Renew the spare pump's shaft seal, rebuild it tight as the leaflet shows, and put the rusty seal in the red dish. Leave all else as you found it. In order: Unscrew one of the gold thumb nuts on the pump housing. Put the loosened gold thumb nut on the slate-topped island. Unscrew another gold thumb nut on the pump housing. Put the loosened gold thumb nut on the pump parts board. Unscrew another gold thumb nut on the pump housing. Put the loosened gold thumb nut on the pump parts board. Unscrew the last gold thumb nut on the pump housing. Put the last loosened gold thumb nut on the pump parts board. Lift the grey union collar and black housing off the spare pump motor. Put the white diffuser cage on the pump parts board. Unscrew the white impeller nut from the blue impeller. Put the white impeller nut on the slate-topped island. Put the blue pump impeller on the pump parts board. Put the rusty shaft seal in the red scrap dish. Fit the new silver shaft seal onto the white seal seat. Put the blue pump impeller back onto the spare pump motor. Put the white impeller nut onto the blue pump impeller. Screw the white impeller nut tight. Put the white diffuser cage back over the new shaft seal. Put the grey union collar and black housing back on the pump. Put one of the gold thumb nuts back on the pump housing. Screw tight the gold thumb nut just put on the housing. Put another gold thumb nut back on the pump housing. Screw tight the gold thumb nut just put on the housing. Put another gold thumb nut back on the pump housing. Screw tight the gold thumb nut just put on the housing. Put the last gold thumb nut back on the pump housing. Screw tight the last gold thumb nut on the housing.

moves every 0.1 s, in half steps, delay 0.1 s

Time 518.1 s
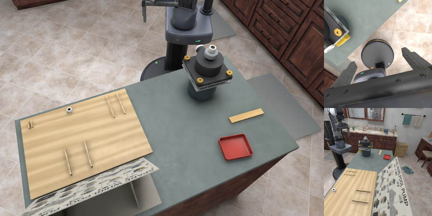C556 R502659464500600500400500501110e532598543

hold
R500494500
R500482500e500484500
R500468502e500466500
R500454502e500456500
R500448502e500458500
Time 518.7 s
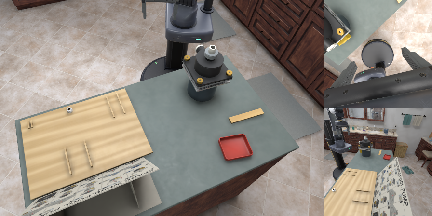C556 R502652464500600500400500501110e532592543

R500450500e500458500
R498456500e500458500
R498460500e500458500
R500458502e500458500
R500460502e500458500
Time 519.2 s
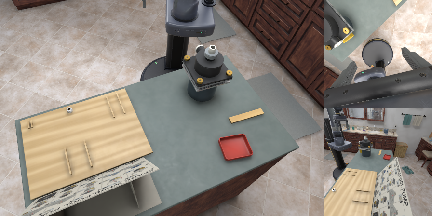C556 R502640464500600500400500501110e532580543

R500468502e500458500
Re500472500
R500496500
hold
hold
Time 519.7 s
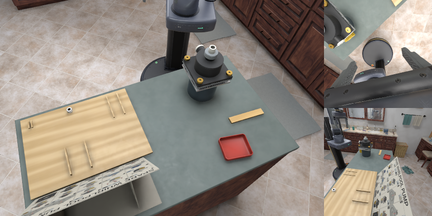C556 R502636464500600500400500501110e532574543

hold
R498498502
B502495504
B506486512
B511474521
B516464529
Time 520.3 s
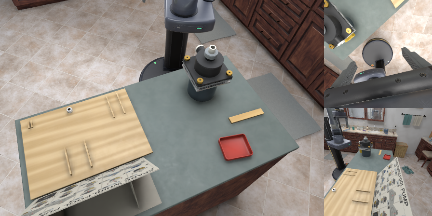C556 R501636462500600500400500499110e530575542

B521455537
B525448543
B527443547
B527442548
B527442549
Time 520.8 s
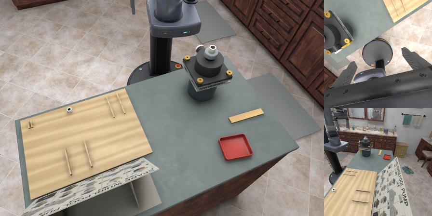C556 R492636444500600500401500484110e511575529

B526446545
B523451541
B519459534
B514469526
B509479518
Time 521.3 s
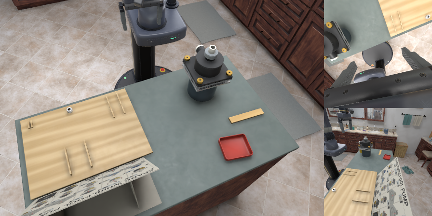C556 R486636425500600500405500468110e489575510

B504490508
hold
hold
hold
hold
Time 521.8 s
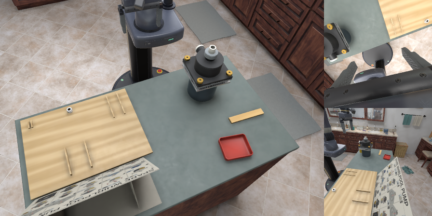C556 R486636423500600500406500467110e488575508

R515514507500518500500
R532530514500538500460
R551548520500564500460
R565560524500588500460
R566562527500604500460
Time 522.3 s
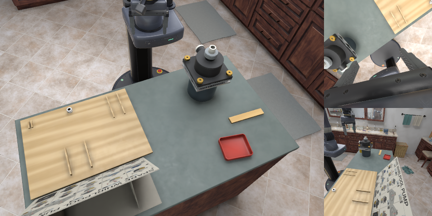C556 R496646427500600500401500512090e489574511

R560556526498612500460
R557552523498616500461
R553548520500616498500
R551548520500614498500
R551548520498614498500
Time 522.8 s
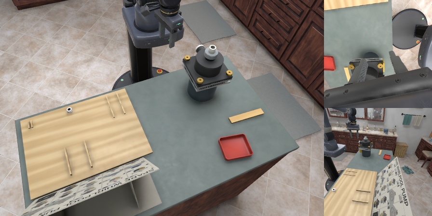C556 R510659433500600500453500588050e491574511

R555550523498616500500
R559554523500614500500
R565560524500608498500
R567562525498600498500
R555550523498576500500
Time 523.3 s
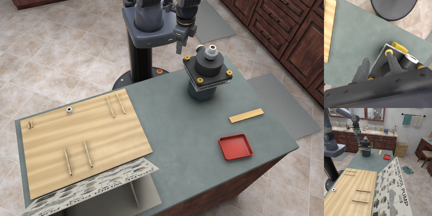C556 R528676440500600500559500581042e497575507

R538534515500548500500
R519518510500524498500
hold
hold
hold
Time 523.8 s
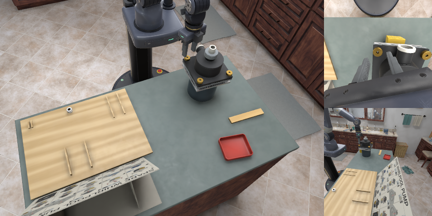C556 R534681442500600500575500566042e500576505

R498500500
hold
R498510502
R497530504
R497544506
R497544504
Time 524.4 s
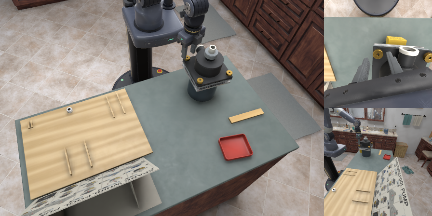C556 R533686443500600500575500566042e501577503

R498532502500500500460
R498516502500500500460
R498502500500500500460
hold
hold
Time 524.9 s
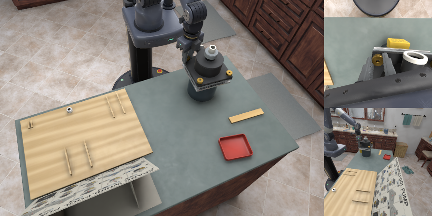C556 R533691443500600500575500566024e502578500

hold
R498498500500474500500
R498494500500426500500
R498492500500390500500
R498490500500382500500
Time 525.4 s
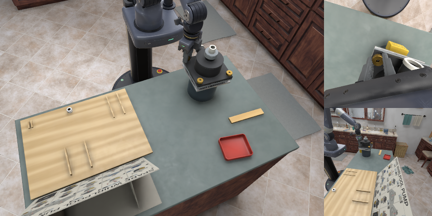C556 R533691443500600500547500588023e502578500

R498488500500382500500
R498488500500378500500
R498488500500380500500
R498488500500380500500
R498488500500380500500
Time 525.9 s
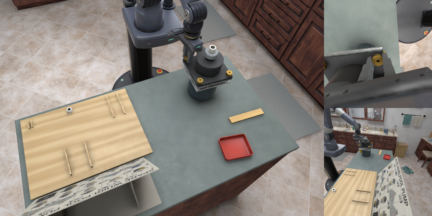C556 R533691443500600500441500581023e502578501

R498490500500382498500
R498490500500382500500
R498490500500380500500
R498490500500378500500
R500490500500380500500
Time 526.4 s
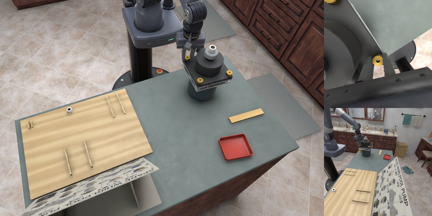C556 R533691443500600500402500482023e502578501

R500490500500382500500
R500490500500380500500
R500490500500378500500
R500490500500378500500
R500490500500380500500
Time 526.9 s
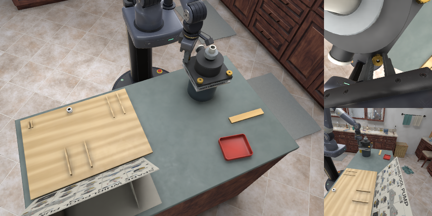C556 R533691443500600500473500404023e502578501

R500490500500378500500
R500490500500380500500
R500490500500380500500
R500490500500380500500
R500490500500380500500
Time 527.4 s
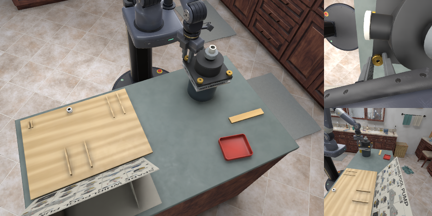C556 R533691443500600500582500443023e502578501

R500490500500378500500
R500490500500378500500
R500490500500408500500
R500490500500456500500
hold
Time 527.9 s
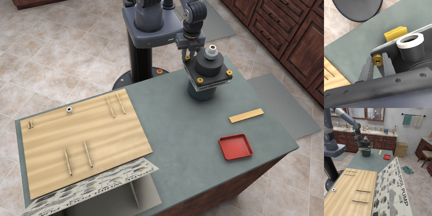C556 R533691443500600500597500525023e502578501

hold
R500490500500500500511
hold
hold
hold
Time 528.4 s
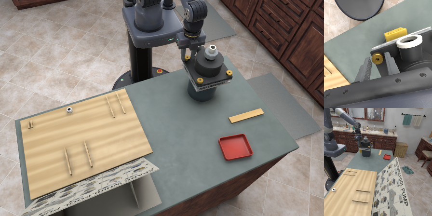C556 R533689443500600500596500527034e502577501

R498502502500510500500
R498504502500550500500
R498504502500594500500
R498504502500616500500
R498504502500620498500
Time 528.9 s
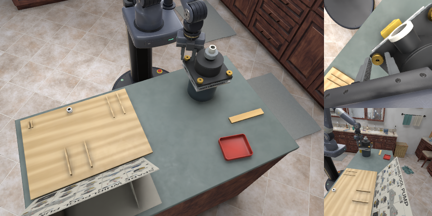C556 R533690443500600500595500469034e502578501

R498504502500618498500
R498500502500618500500
R500498500500622500500
R500498500500620500500
R498500502500620500500
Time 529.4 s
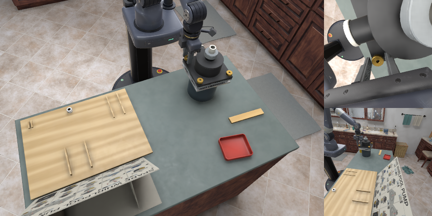C556 R533691443500600500525499403034e502578501

R498500502500620500500
R498498500500618500500
R500498500500620498500
R500500500500622498500
R498500502500620500500
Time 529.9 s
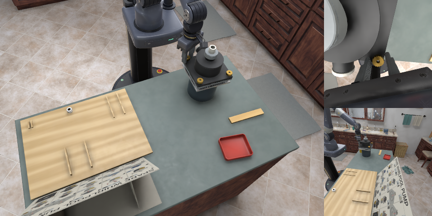C556 R533691443500600500416500445034e502578500

R498498502500620500500
R498498502500620500500
R498500500500620500500
R500500500500620500500
R500498500500622500500
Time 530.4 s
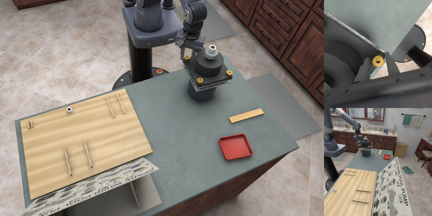C556 R533691443500600500414500551034e502578500

R498498502498620500500
R498500502498618500500
R498500502500622498500
R500498500500620498500
R500498500500618500500
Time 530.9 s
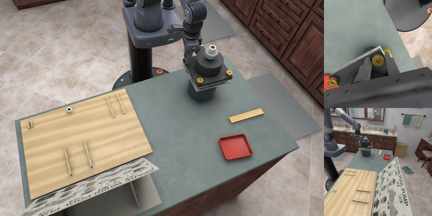C556 R533691443500600500510500600034e502578500

R500498500500618500500
R498500500500612500466
R498500502500570500500
R498500502500524500500
hold
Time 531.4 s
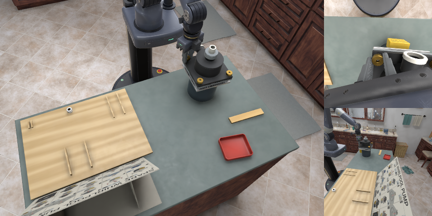C556 R533691443500600500575500566025e502578500

R498498502500492500500
R498496502500450500500
R498494502500406500500
R498492502500384500500
R498490502500380500500
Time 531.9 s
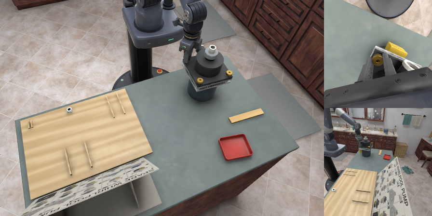C556 R533691443500600500527500596025e502578500

R498490500500380500500
R498490500500380500500
R498490500500380500500
R498490500500380500500
R498490500500378500500
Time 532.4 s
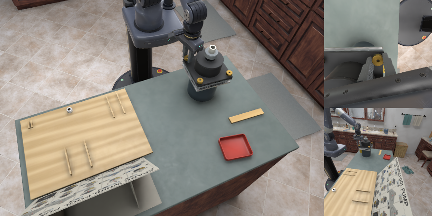C556 R533691443500600500425500566025e502578501

R498490498500380500500
R498490498500378500500
R498490498500380500500
R498490498500382500500
R500490498500380500500
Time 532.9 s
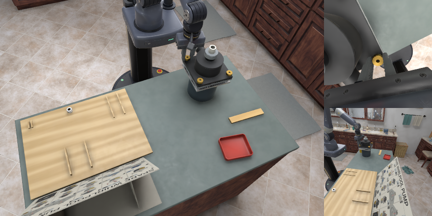C556 R533691443500600500408500461025e502578500

R500490498498378500500
R500490498498380498500
R500490498500380498500
R500490498500380500500
R500490500500380500500
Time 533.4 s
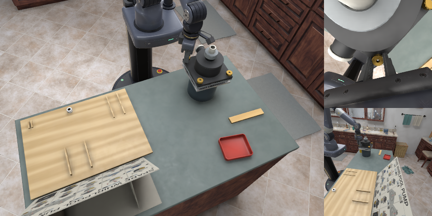C556 R533691443500600500495500400025e502578500

R500490500500378498500
R500490500500380498500
R500490500500380500500
R500490500500380500500
R500490500500380500500
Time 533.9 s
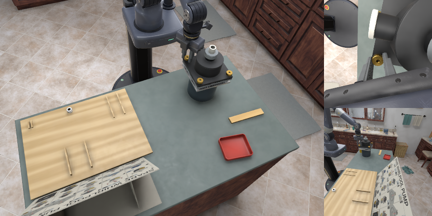C556 R533690443500600500582500443025e502578500

R500490502500378500500
R500492502500388498500
R500492502500430498500
R500492502500474500500
hold
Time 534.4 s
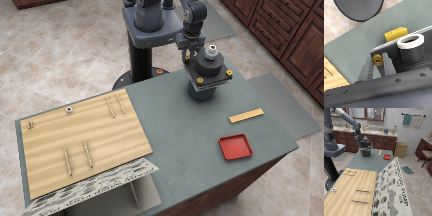C556 R533690443500600500596500527025e502578501

hold
R498492502500500500510
hold
hold
hold
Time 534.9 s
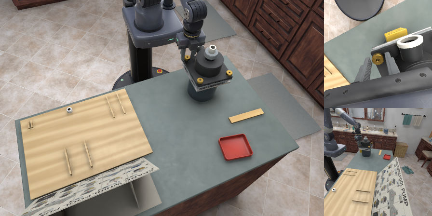C556 R533689443500600500596500527035e502577501

R500502502500528500500
R500504502500574500500
R498504502500608500500
R498504500500618500500
R498504500500620500500
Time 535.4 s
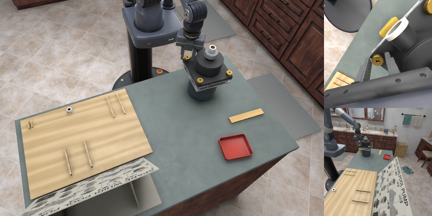C556 R533690443500600500591500459035e502578500

R498502500500620500500
R498500502500620500500
R500498502500620500500
R500498502500618500500
R498498500500620500500
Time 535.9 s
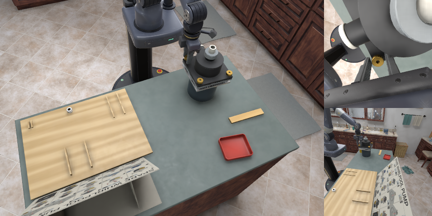C556 R533691443500600500513500401035e502578500

R498500500500620500500
R498500502500622500500
R500500502498620500500
R500498502498620500500
R498498500500620500500
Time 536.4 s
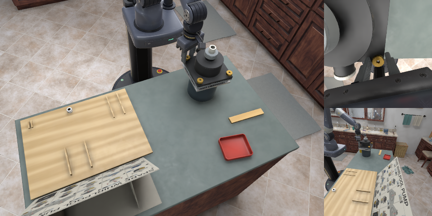C556 R533691443500600500411500455035e502578500

R498498500500620498500
R498500500500620498500
R498500502500620500500
R498500502500620500500
R500498502500620500500
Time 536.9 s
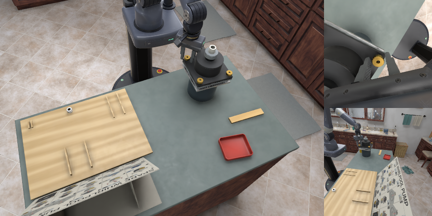C556 R533691443500600500421500561035e502578500

R500498500500618500500
R500498500500620500500
R498500500498620500500
R498500502498620500500
R498498502500620500500
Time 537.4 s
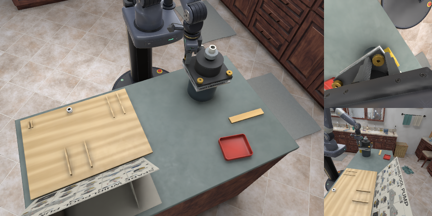C556 R533691443500600500520500598035e502578500

R498498500500620500500
R498500500500592500465
R500500502500544500500
R500498502500512500500
hold
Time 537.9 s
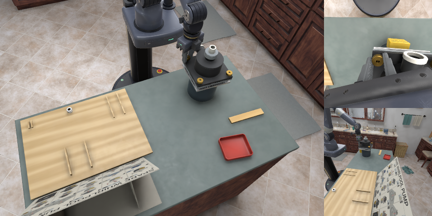C556 R533691443500600500576500565025e502578500

hold
hold
R498498500500472500500
R498494500500424500500
R498492500500392500500
R498490500500382500500
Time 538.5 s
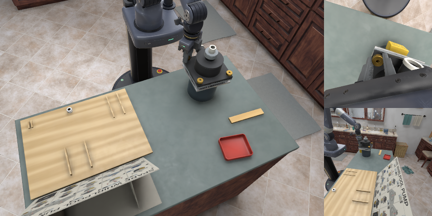C556 R533691443500600500538500593024e502578500

R498488500500380498500
R498488500500382498500
R498488500500380500500
R498490500498380500500
R498490500500380500500
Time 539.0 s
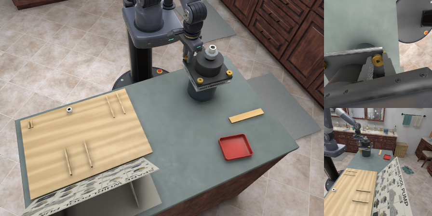C556 R533691443500600500432500573024e502578501

R498490500500382500500
R498490500500380500500
R498490500500380500500
R500490500500380500500
R500490500500380500500
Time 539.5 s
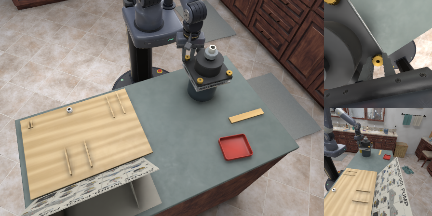C556 R533690443500600500404500471023e502578501

R500492500500380500500
R500492500500380500500
R500492500500382500500
R500492500500378500500
R500492500500380500500
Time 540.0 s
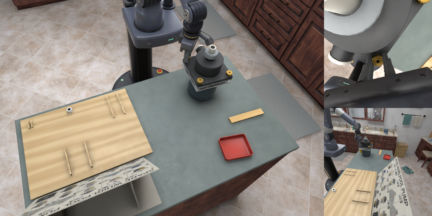C556 R533690443500600500485500401023e502578501

R500492500500380500500
R500492500500380500500
R500492500500380500500
R500492500500382500500
R500492500500380500500
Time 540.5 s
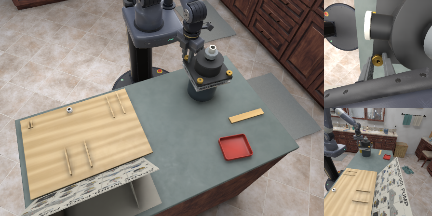C556 R533690443500600500582500443023e502578501

R500492500500378500500
R500492500500378500500
R500492500500406500500
R500492500500452500500
hold
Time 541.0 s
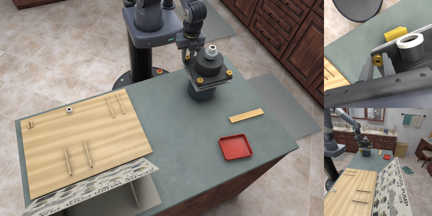C556 R533690443500600500596500527023e502578501

hold
R500492500500502500511
hold
hold
hold
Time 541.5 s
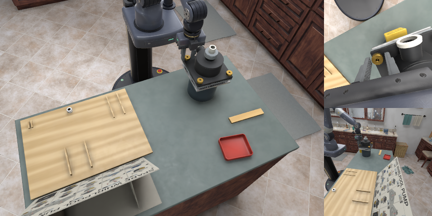C556 R533689443500600500596500527034e502577501

R498502502500508500500
R498502502500550500500
R498504502500594500500
R498506502500614500500
R498506502500620500500
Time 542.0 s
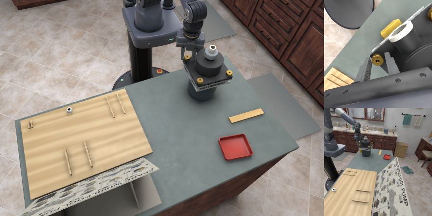C556 R533690443500600500595500470034e502578501

R498502500500620500500
R498500500500620500500
R498498502500622500500
R500498502500620500500
R500498502500618500500
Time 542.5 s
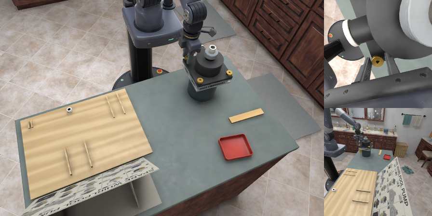C556 R533691443500600500513500401034e502578500

R498500500500620500500
R498500500500620500500
R498500500500620500500
R500498502498620500500
R500498502498620500500
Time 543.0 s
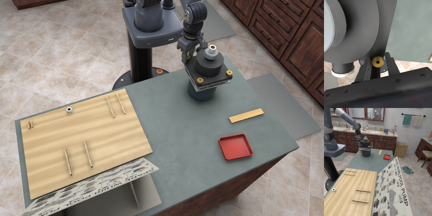C556 R533691443500600500417500444034e502578500

R498498502500622498500
R498500500500622498500
R498500500500620500500
R500498500500620500500
R500498502500620500500
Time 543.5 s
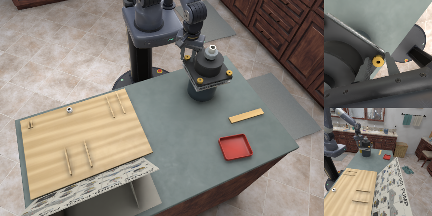C556 R533691443500600500409500542034e502578500

R498500502500620500500
R498500502500622500500
R498498500498620500500
R500498500498620500500
R500500502500618500500
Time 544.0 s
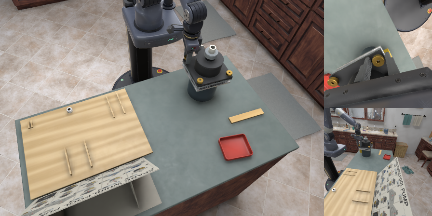C556 R533691443500600500498500600034e502578500

R498500502500620500500
R498498500500612500466
R498498500500572500500
hold
hold
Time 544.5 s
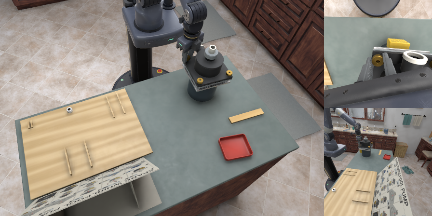C556 R533691443500600500576500566025e502578500

R498500500498492500500
R498498500498450500500
R498494500500404500500
R498492500500384500500
R498490500500380500500
